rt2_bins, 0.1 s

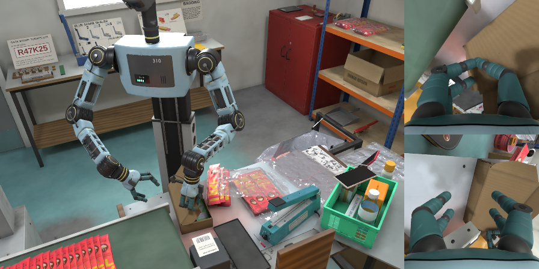R 354 13 103, -26 61 -75, -56 54 63, 69, tips 19 -43 131, 19 42 132, -19 43 131, -19 -43 131. L 457 221 129, 15 -9 -99, -97 20 -16, 0, tips 19 10 127, 19 1 123, -19 -1 123, -19 11 129. Base. Camera 1362 506 1114, -81 -19 -56, -20 98 -5

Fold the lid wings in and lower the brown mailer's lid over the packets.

0 128 128 128 128 128 128 98 128 128 128 128 128 128 128 128 128 128 128 128 128 130 128 126 128 135 255 127 130 129 128 126 130 128 126 130 128 130 130 128 128 128
